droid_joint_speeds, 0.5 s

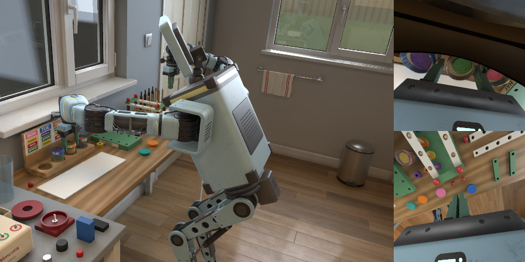R joints 156 71 -104 110 -73 103 -130, 438 -390 255, 0 0 -100, -17 -99 0, 3. L joints 122 25 -98 61 -86 83 -145, 655 215 68, 0 0 -100, -1 -100 0, 68. Torso joints 341. Base. Camera -396 1419 832, 31 -87 -39, -92 -37 9

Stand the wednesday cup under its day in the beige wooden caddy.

[0.00, 0.00, 0.00, 0.00, 0.00, 0.00, 0.00, 0.94, 0.03, 0.00, 0.01, 0.00, 0.01, 0.03, 0.00, 0.38, 0.000, 0.000, 0.000, 0.000]
